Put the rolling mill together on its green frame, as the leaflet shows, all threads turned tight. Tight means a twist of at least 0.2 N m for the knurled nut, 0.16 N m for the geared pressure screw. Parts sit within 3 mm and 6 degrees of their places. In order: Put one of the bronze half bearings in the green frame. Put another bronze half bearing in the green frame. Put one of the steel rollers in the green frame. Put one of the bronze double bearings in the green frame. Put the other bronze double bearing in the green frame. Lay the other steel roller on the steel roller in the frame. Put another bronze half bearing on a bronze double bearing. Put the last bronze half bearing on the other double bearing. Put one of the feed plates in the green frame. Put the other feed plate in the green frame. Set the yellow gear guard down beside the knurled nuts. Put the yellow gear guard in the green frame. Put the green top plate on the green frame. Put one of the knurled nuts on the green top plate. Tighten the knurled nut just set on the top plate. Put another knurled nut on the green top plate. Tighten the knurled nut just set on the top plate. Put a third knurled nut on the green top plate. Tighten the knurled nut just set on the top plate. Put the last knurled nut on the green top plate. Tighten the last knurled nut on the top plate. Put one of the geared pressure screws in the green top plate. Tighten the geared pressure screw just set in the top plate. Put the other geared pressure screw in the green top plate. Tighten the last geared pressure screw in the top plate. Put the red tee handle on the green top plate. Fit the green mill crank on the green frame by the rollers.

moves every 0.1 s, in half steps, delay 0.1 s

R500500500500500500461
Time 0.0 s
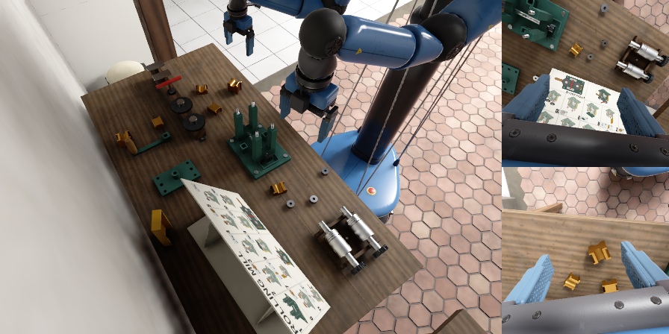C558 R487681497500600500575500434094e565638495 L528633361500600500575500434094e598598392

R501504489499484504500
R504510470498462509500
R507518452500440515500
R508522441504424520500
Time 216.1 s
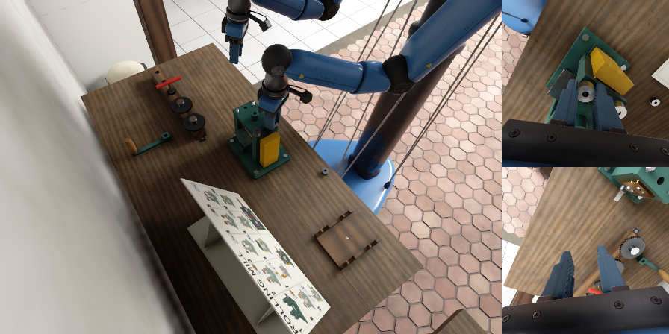C558 R485661457489599495478493403034e558635491 L514677401500600500440500420024e593633403

L503502497500614500500
L501502496500614500500
L501502496500616500500
L501502496500614500500
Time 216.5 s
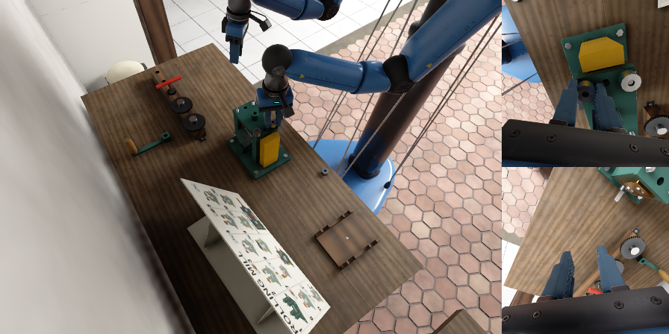C558 R486661457489599495478493403034e558635491 L514677401500600500400500495024e593633403

L501502496500614500500
L501502496500614500500
L501502496500606500511
L499502496500566500500
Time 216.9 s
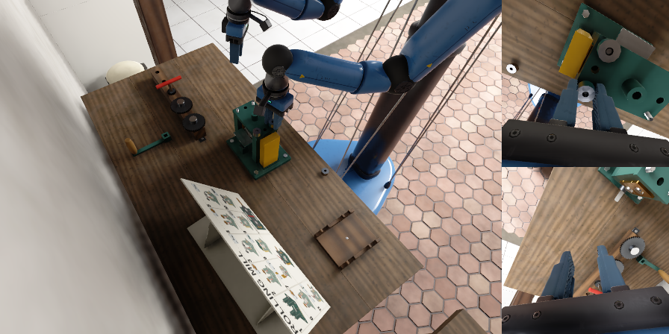C558 R486661457489599495478493403034e558635491 L514677401500600500432500573024e593633403

hold
hold
L499502496500500500500
hold
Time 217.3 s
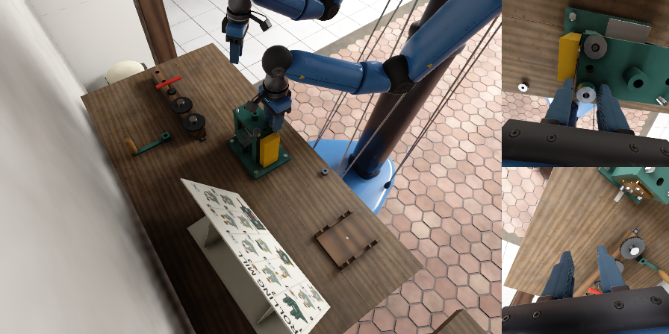C558 R486661457489599495478493403034e558635491 L514678400500600500447500585035e593633403

L500498500500492500500
L501498502500450500500
L502498501500408500500
L502500501500390500500
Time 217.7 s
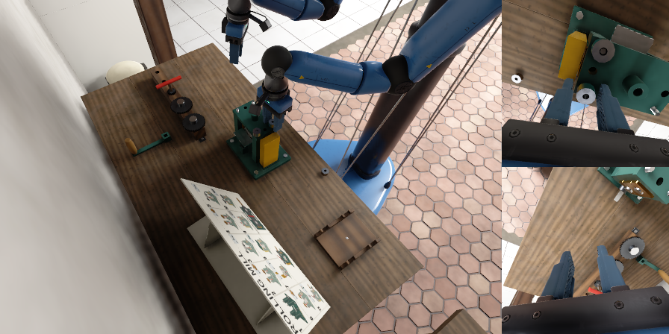C558 R485661457489599495478493403034e558635491 L514677400500600500427500569035e593633403

L500500500500386500500
L500500500500386500500
L500498500499386498500
L500498500499386498500
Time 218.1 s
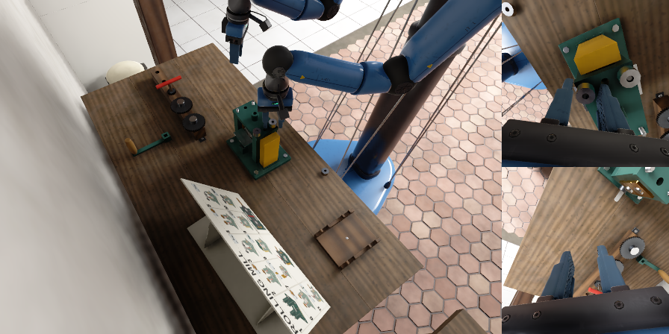C558 R485661457489599495478493403034e558635491 L514677400500600500401500489035e593633403

L500500500500384500500
L500500500500384500500
L500500500500386500500
L500500500500386500500
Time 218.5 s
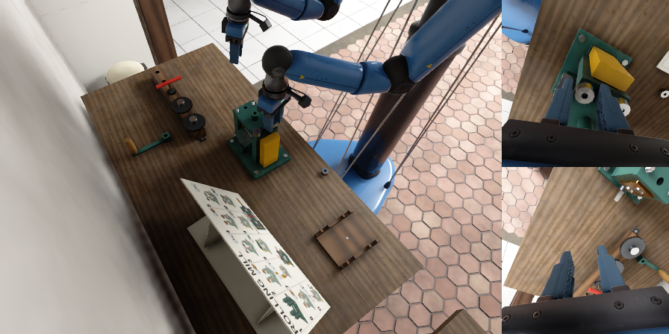C558 R486661457489599495478493403034e558635491 L514677400500600500445500417035e593633403

L502500499500386500500
L500498500500386500500
L501498502500386500500
L501500502500386500500
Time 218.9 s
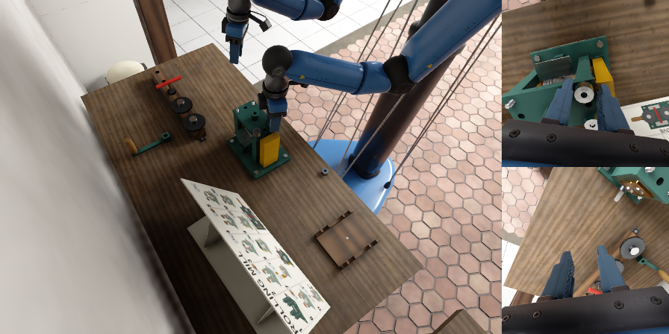C558 R486661457489599495478493403034e558635491 L514677400500600500528500404035e593633403

L500500500500386500500
L500500500500386500500
L500500500500386500500
L500500500502384499500
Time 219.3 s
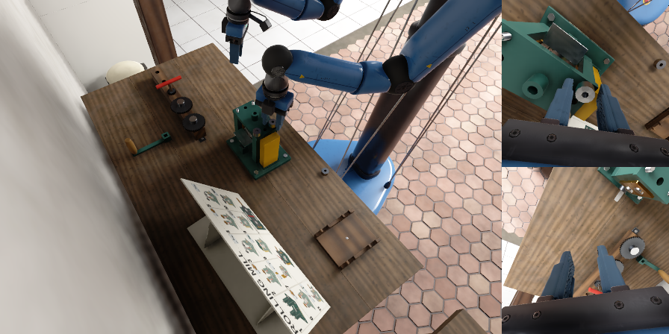C558 R486661457489599495478493403034e558635491 L514677401500600500591500460035e593633403

L500498500500384500500
L502498499500386500500
L500500500500386500500
L500500500500386500500
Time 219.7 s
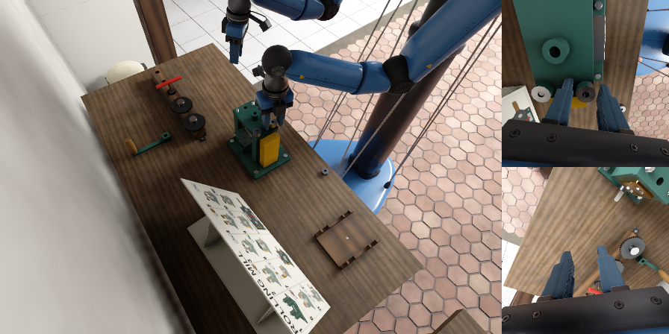C558 R485661457489599495478493403034e558635491 L514677400500600500590500544035e593633403

L500498500500394500465
L502500499500434500500
L502500499500476500500
hold
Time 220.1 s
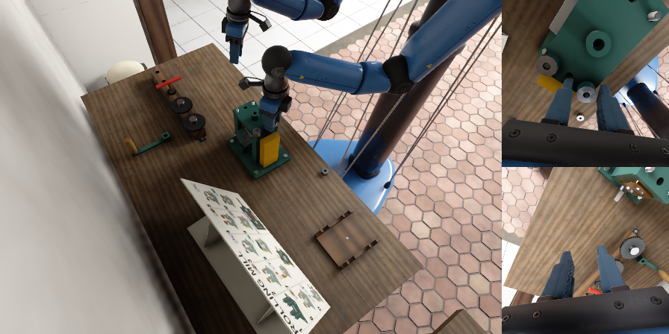C558 R485661457489599495478493403034e558635491 L514677400500600500547500588035e593633403

hold
hold
L498500499500510500500
L498500499500550500500
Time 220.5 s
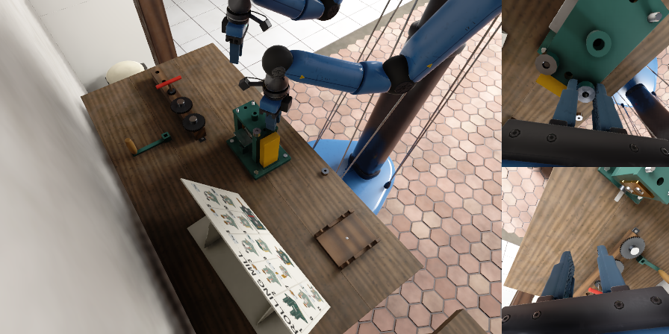C558 R486661457489599495478493403034e558635491 L514677401500600500547499588024e593633403

L499500498498592501500
L500500500500610500500
L500500500500614500500
L500500500501614502500
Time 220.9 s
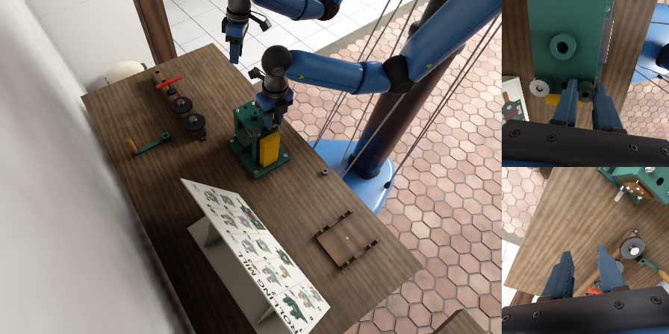C558 R485661457489599495478493403034e558635491 L514677400501600500592500539024e593633403

L500500500501614502500
L500500500500614500500
L502500499500616500500
L502500499500616500500
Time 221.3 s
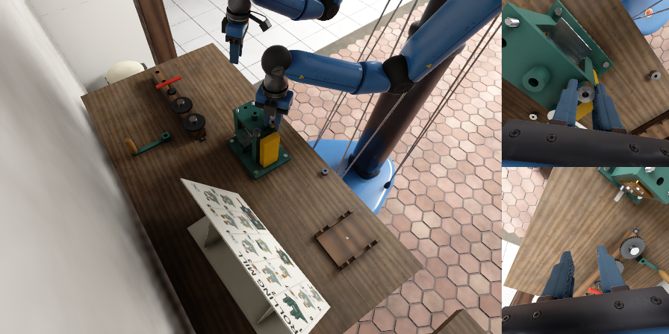C558 R485661457489599495478493403034e558635491 L514677400500600500589500454024e593633403

L502500499500614500500
L502500499500614500500
L502500499500614500500
L504500499500614500500
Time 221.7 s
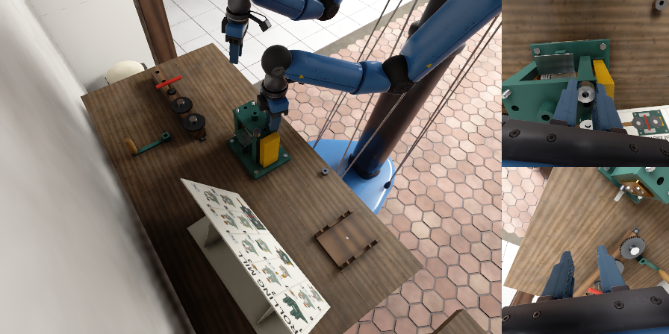C558 R485661457489599495478493403034e558635491 L514678401500600500522500402024e593633403

L504500499500614500500
L503500497500614500500
L503500497500614500500
L503500497500616500500
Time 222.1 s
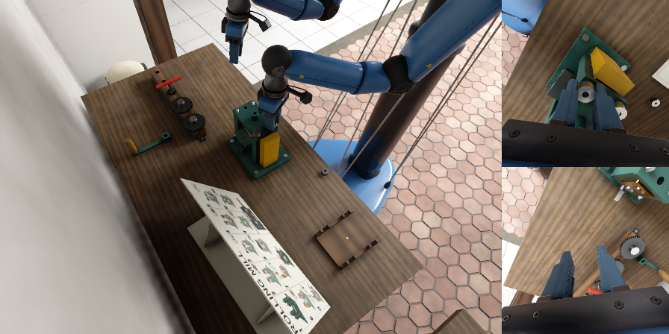C558 R485661457489599495478493403034e558635491 L514678401500600500440500420024e593633403

L503500497500616500500
L501500496500614500500
L501500496500614500500
L501500496500614500500
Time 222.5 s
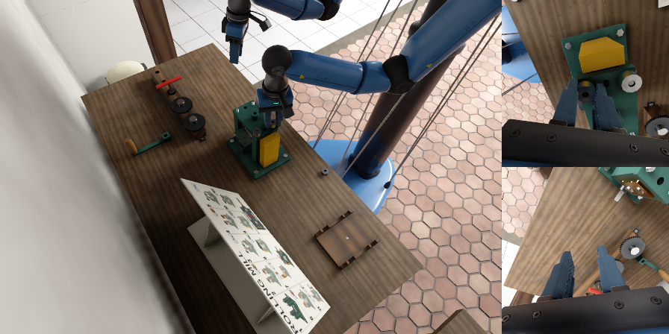C558 R486661457489599495478493403034e558635491 L514678401500600500400500495024e593633403

L501500496500614500500
L501500496500614500500
L501500496500606500511
L499500496500566500500
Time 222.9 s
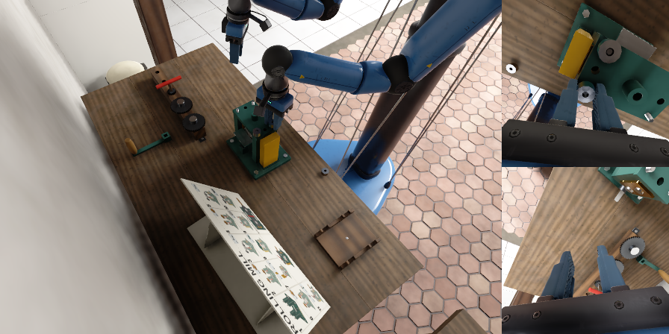C558 R486661457489599495478493403034e558635491 L514678401500600500431500573024e593633403

L499500496500524500500
hold
hold
hold
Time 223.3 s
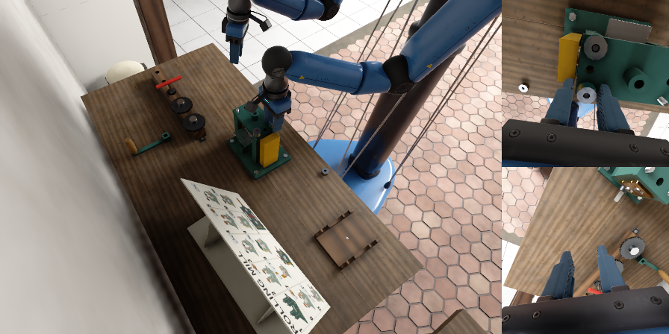C558 R486661457489599495478493403034e558635491 L514678400500600500447500585035e593633403

hold
hold
hold
hold
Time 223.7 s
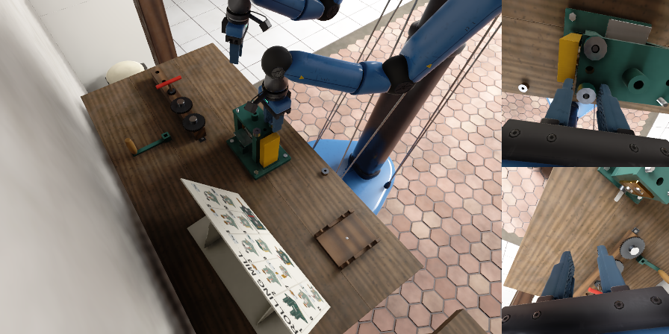C558 R486661457489599495478493403034e558635491 L514678400500600500447500585035e593633403

L501498502
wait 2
L502500499
hold
L500500500500492500500
L500498500500452500500
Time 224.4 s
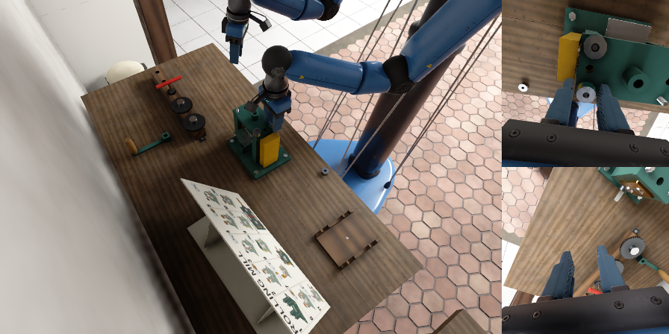C558 R486661457489599495478493403034e558635491 L514678401500600500446500584035e593633403

L500498500500408500500
L500500500500390500500
L502500499500386500500
L502500499500386500500
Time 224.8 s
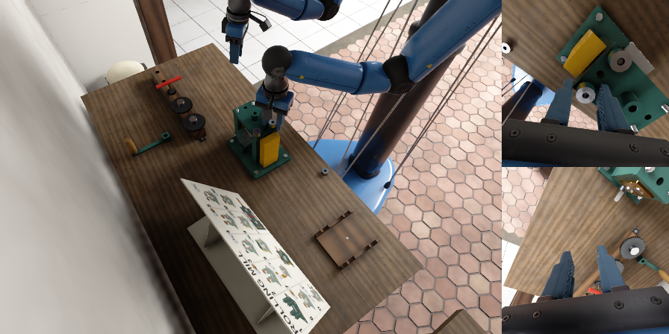C558 R485661457489599495478493403034e558635491 L514678401500600500405500532035e593633403

L500500500500384500500
L500500500499386498500
L501498502499386498500
L501498502500386500500
